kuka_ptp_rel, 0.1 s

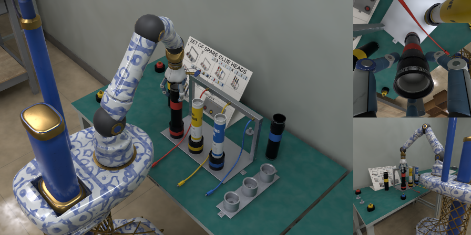R joints 5 29 27 112 -21 44 -158, 471 119 972, 1 -2 -100, -98 -20 -1, 57, tips 0 -36 146, 32 19 146, -32 18 147. Torso joints 594. Base. Camera -464 -932 2132, 49 55 -68, 74 -67 0

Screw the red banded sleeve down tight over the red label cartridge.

GRIP(33.2)
SET_thumb({thumb_x 0.0, thumb_y 10.0, thumb_z -3.7})
SET_index({index_x -14.9, index_y -8.4, index_z -5.8})
SET_middle({middle_x 13.3, middle_y -8.4, middle_z -5.8})
